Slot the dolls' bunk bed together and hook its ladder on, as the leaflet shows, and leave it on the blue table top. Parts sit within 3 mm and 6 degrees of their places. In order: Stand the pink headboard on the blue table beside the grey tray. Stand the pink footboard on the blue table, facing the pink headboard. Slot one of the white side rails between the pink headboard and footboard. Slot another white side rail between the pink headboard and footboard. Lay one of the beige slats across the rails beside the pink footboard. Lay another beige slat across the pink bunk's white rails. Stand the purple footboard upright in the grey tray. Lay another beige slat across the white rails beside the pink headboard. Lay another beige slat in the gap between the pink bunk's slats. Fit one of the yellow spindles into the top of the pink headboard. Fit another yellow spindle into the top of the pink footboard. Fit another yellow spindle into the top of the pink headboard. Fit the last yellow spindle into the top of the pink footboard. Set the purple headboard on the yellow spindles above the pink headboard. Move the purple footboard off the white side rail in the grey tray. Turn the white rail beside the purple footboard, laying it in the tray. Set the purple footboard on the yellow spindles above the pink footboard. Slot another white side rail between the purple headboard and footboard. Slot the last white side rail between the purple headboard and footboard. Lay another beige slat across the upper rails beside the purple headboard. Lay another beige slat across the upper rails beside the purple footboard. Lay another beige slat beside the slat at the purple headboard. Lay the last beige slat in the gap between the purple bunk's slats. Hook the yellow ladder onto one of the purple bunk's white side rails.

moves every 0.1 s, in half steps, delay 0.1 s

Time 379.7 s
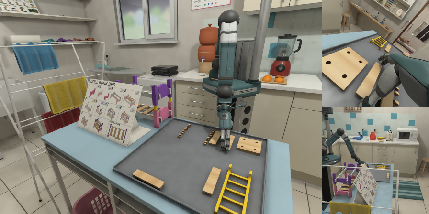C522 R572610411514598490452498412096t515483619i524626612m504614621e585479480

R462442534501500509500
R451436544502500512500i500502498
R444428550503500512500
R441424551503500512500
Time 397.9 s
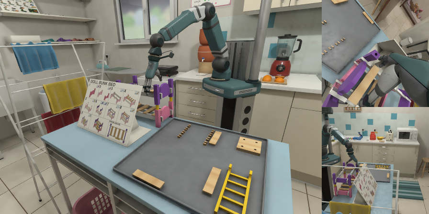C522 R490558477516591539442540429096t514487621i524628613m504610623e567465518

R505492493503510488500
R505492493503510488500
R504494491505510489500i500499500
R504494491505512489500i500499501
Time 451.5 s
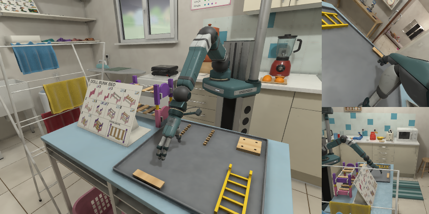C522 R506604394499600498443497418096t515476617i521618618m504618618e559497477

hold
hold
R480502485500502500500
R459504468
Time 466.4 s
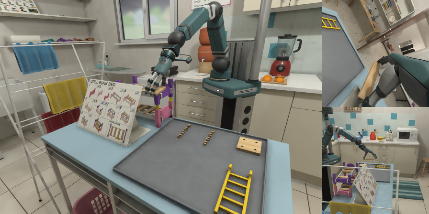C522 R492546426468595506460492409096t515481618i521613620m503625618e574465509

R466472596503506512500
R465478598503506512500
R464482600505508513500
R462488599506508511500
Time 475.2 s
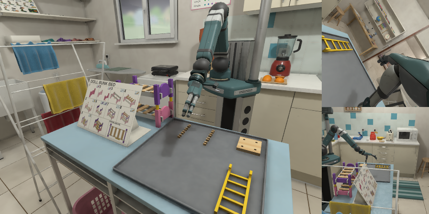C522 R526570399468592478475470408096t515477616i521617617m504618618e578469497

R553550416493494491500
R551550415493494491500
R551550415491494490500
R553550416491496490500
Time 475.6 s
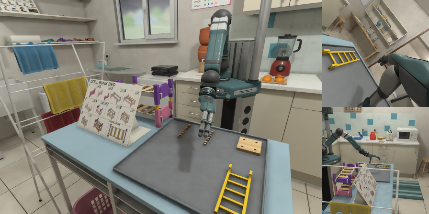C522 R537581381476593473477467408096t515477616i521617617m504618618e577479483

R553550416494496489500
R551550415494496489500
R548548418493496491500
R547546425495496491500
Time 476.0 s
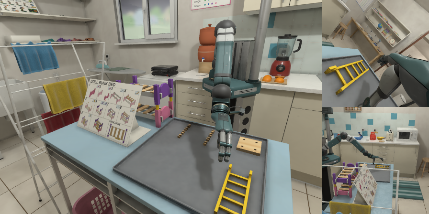C522 R548591362485594468477465409096t515477616i521617617m504618618e579492470

R540540437495498491500
R529528453496500494500
R518518473497500497500
hold
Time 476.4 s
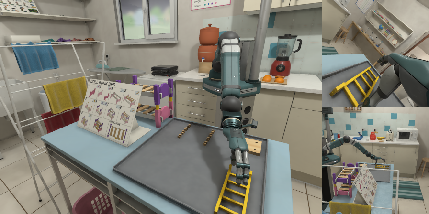C522 R555599350490594466476465409096t515477616i521617617m504618618e581504462

hold
R500500500
hold
R500510500500500500500
R502524501
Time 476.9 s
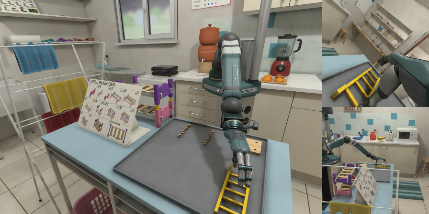C522 R556599349491593465476464410096t515477616i521617617m504618618e581506461

R503530499
R502526501
R497514503
R491506505
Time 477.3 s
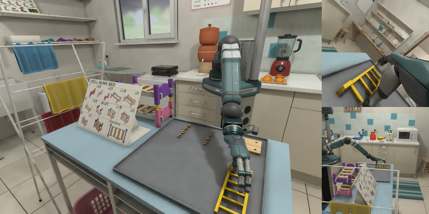C522 R556605349491593465476464410096t515477616i521617617m504618618e581509460

R483500508498504499500
R473500512
R465500516500506500500
R463500515500506500500
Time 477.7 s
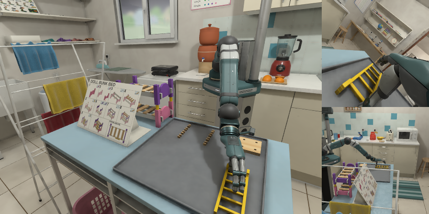C522 R552605351490593465474464410096t515477616i521617617m504618618e580509460

R460498513500506500500
R458498512500506500500
R459500511500506500500
R457500508500506500500
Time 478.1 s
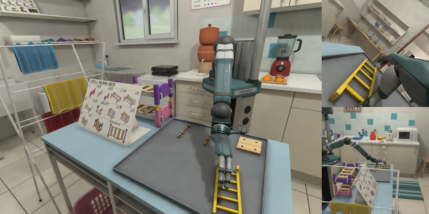C522 R544605354489593465470464412096t515477616i521617617m504618618e576509462

R458500506500506500500
R456500505500506500500
R455500505500506500500
R455498503500506500500
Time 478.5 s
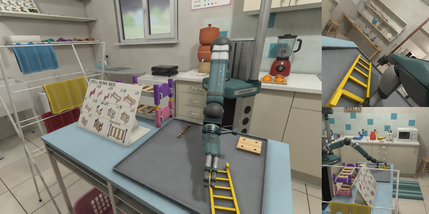C522 R535605355487593466466464413096t516477616i521617617m504618618e572510462

R457500504500506500500
R458500502500506500500
R458500502500506500500
R457498499499506502500
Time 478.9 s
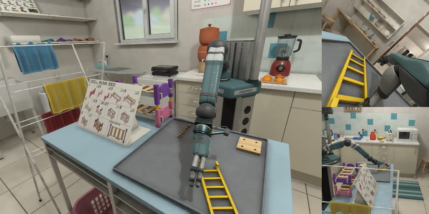C522 R524605355486593467461464415096t516477616i521617617m504618618e568514463

R456498496
R457500495500504500500
R457500493500506500500
R459500489
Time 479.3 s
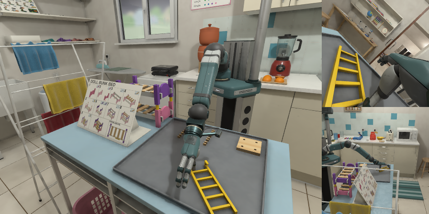C522 R516605355484593468459464416096t515476616i521617617m504618618e565517463

R461498485500504500500
R461500484500504500500
R465498485
R475494487499502502500
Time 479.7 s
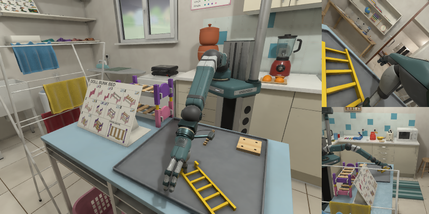C522 R507605352483593469456464418096t515476616i521617617m504618618e562525463

R484484491
R493470497
R498472499
R500484500
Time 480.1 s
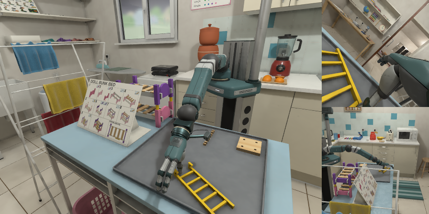C522 R503602350483593469456464418096t515476616i521617617m504618618e561528463

hold
hold
hold
R502488501
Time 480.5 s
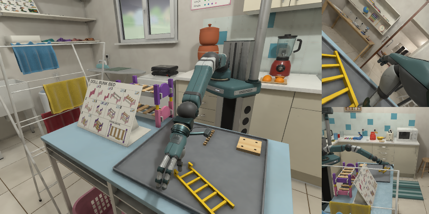C522 R503600350482593468456464418096t515476616i521617617m504618618e561527463

R502478501
R499476502
R499480502
R500488500
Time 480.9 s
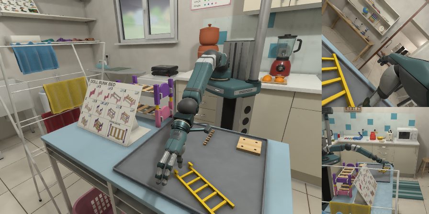C522 R503596350482593468456464418096t515476616i521617617m504618618e561524463

hold
R500500500
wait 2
Rt500501501i499499501m500493502
Rt501504504i497495504m500467500
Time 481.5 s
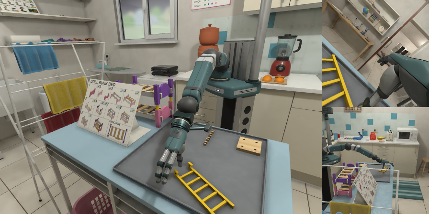C522 R503595350482593468456464418096t515476616i521617617m504618618e561523463

Rt500508506i495491506m501436480
Rt502510505i495490505m502438459
Rt499508503i497492503
Rm501488476
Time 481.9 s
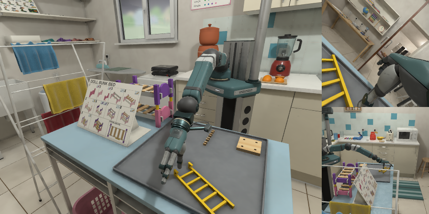C522 R503595350482593468456464418084t516483621i516609622m505556600e561523463

Rm501497491
Rm500499495
hold
hold
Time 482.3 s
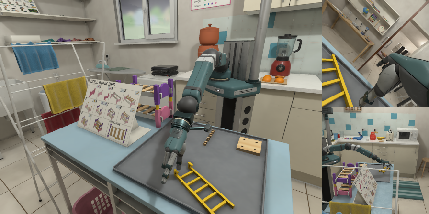C522 R503595350482593468456464418071t515488623i515605623m506544575e561523463

R505496509499504493500t500517502i500482502
R511492515497508486500t500518502
R516490524497512481500t500515501i500485501
R518488529497516477500t500511500i500488500
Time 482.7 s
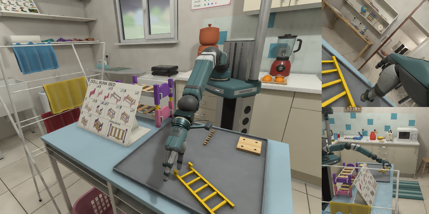C522 R505594352487594468450466421049t515503625i515589625m506544575e562517465

R521490533496518474500t500512500i500488500
R523494534497518472500t500513500i500488500
R523500534498518473500t500511500i500488500
R523506534498518473500t500509500i500488500
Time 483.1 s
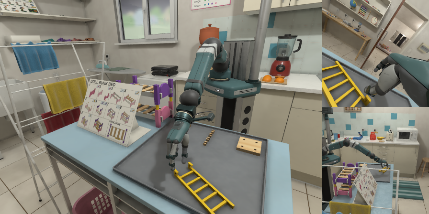C522 R510592358500594466436473428030t515515625i515577626m506544575e563510467

R523512534498520473500t500509500i500494500
R523518534498520475500t500510500i500494500
R523524534498520475500t500504499i500493499m500500499
R523530534498520475500t502516495i503479494m500500497
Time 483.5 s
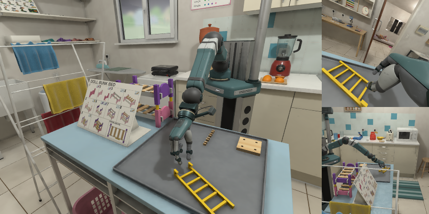C522 R515595365513592462422486439014t515526625i515567626m506544575e564503470

R522530531499518478500t501506498i501493498m500500499
R519528528500516480500t501515496i501489496m500500498
R513520521499512487500t499494502i498511503m500500502
R510514513499508491500
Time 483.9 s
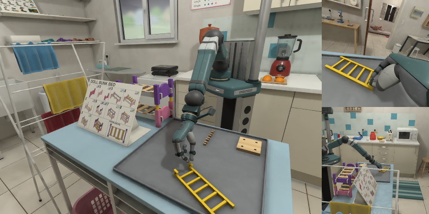C522 R520601372523588458413500451000t516537622i517553622m506544573e565501471

hold
R501502503501502498500
Rt500499501
hold
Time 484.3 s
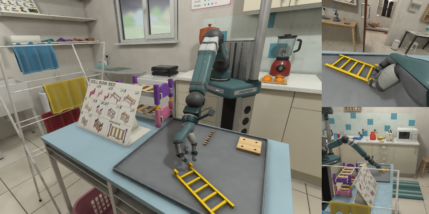C522 R522603374525587457411503455007t515531624i516562625m506544575e565501471

R500502500
R500520500
R498536499
R498536499
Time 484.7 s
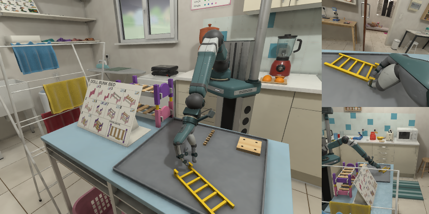C522 R522607374525587457411503455008t515530625i516562625m506544575e564503469

R500524500
R502512501
R500504500
hold
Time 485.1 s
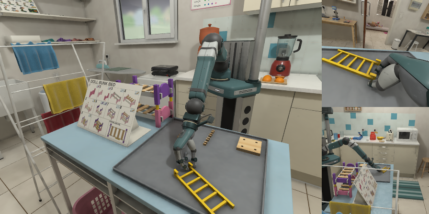C522 R522610374525587457411503455007t515530625i516562625m506544575e564505469

hold
Rt500506500i500497501
hold
Rt500506500i500495500
Rt500506500i501493500
Rt500506500i501493500
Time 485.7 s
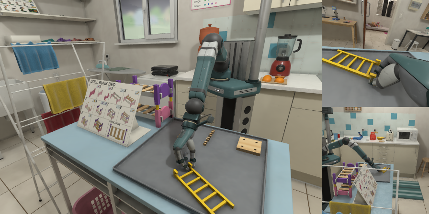C522 R521610373525587457411503455000t515536625i516559626m506544575e564505469

Rt500502499i500497499
Rt500505497i501494497m500500498
Rt500507497i501493497m500500497
Rt500508498i501492498m500500497
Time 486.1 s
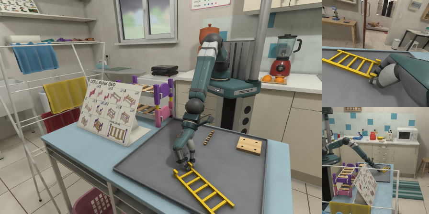C522 R521610373525587457411503455000t515537624i516557626m506544574e564506469

Rm500500497
Rt501507498m500500497
Ri501493497m500500497
hold
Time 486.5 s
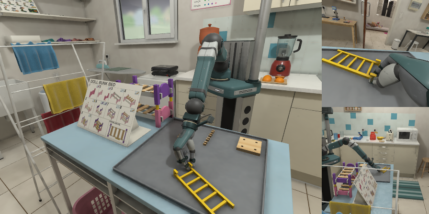C522 R522610373525587457411503455000t515538625i516556626m506544570e564506469

R502500501m500500497
R502496501e500494500
R500488500t501506498e500486500
R500478500t501505499i501495499e500478500
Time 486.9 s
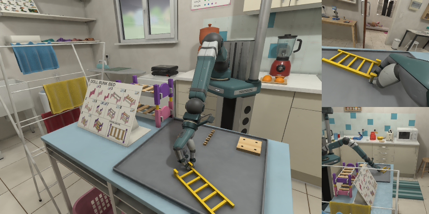C522 R522609373525587457411503455000t515538624i516556626m506544567e564504469

R500470500m500500501e500470500
R500464500e500464500
R500458500i501494498e500458500
R499452502e501454503
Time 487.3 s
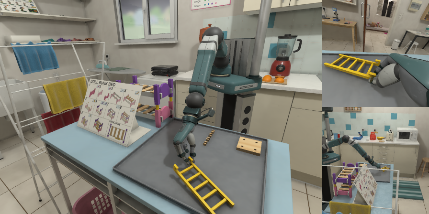C522 R522603373525587457411503455000t516538625i516557626m506544567e564499469

R500448500e501452503
R500450500e501452503
R500452500e502454501
R500460500e500460500
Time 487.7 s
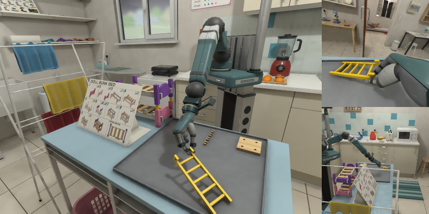C522 R522591374525587457411503455000t516538625i516557626m506544567e564488469

R500462500e500462500
R500460500e500460500
R500460500e500460500
R500458500e500458500
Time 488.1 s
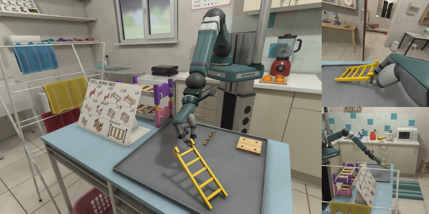C522 R522583373525587457411503455000t516538625i516557626m506544567e564479469

R500456500e500456500
R500454500e500454500
R501456503e500456500
R502458501e500458500
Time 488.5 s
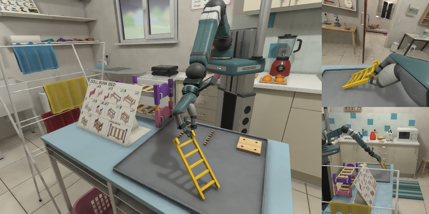C522 R522573373525587457411503455000t516538625i516556626m506544567e564470469

R500458500e500458500
R500458500e500458500
R500458500e500458500
R500458500e500458500
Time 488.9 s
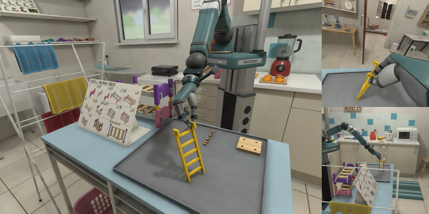C522 R522564374525587457411503455000t516538625i516556626m506544567e564460469

R500458500e500458500
R500456500e500458500
R500458500e500458500
R499456502e500456500
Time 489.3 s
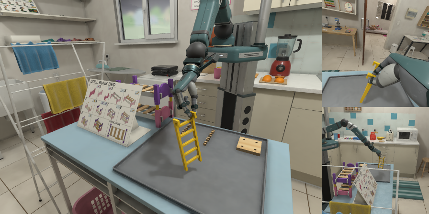C522 R522554373525587457411503455000t516538625i516556626m506544567e564451469

R499456502e500456500
R500458500e500458500
R500458500e500460500
R500460500e500460500
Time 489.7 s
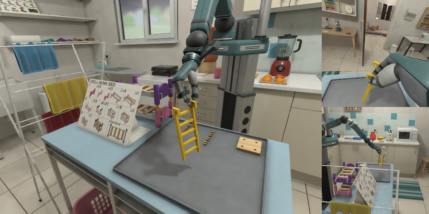C522 R522545373525587457411503455000t516538625i516556626m506544567e564442469

R500458500e500458500
R500456500e500456500
R500456500e500456500
R501458503e500458500
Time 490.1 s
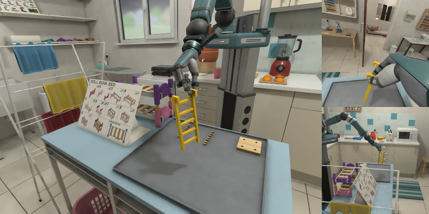C522 R522535373525587457411503455000t516538625i516556626m506544567e564432469

R501460503e500460500
R500466500e499464497
R500474500e497470497
R500482500e499480497
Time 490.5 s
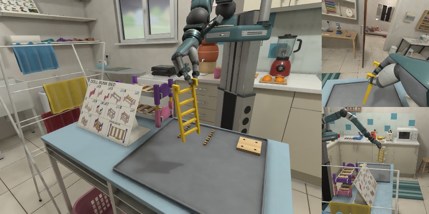C522 R522527374525587457411503455000t516538625i516556626m506544567e564424469

R500488500
hold
hold
hold
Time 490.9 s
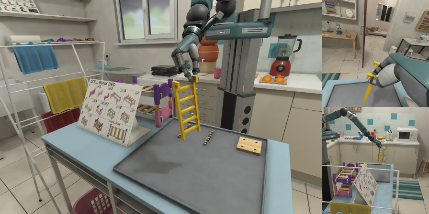C522 R522526373525587457411503455000t516538625i516556626m506544567e564421469

R509506525498502499500
R517516551496504500500
R525524574492506499500
R532530588493508497500
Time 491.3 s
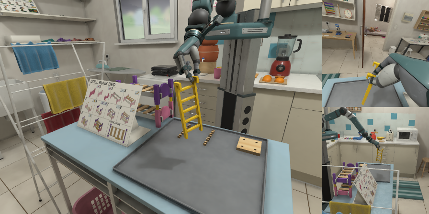C522 R524528381524586454410502457000t516538625i516556626m506544567e564418470

R535534596493508497500
R535536596492508499500
R535536596491510496500
R537536596491510496500t501507498
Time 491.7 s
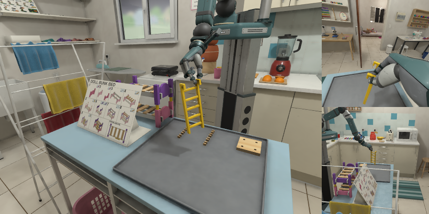C522 R532536401522582447407501463000t516538625i516556626m506544567e564413473

R537536596493508497500i501494498
R535536596493508497500t501508498i501493498m500500499
R535536596492510499500
R535536596490510498500m500500498
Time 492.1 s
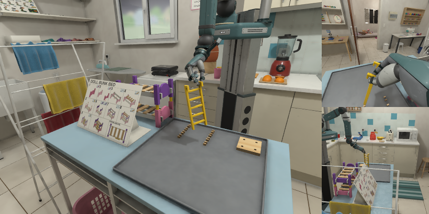C522 R540543423519578441405501470000t516538625i516557626m506544567e561416473

R533534597493512497500
R528534599494512498500
R520530602496514498500
R510526604497518497500
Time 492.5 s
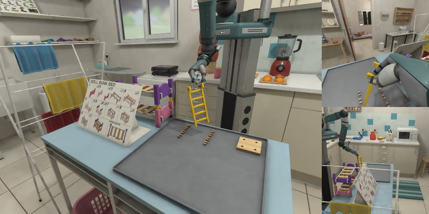C522 R546551447514574435402501480000t516538625i516557626m506544566e553428472

R501522605499522497500
R494520606502522496500
R489518606503526497500
R486516605503528497500
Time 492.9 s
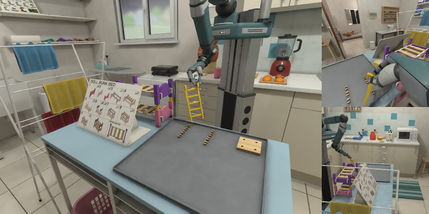C522 R546555467506574433400503495000t516538625i516557626m506544566e544437476

R485516607503530497500
R486514605504532495500
R481514601504534495500
R474512596503536497500
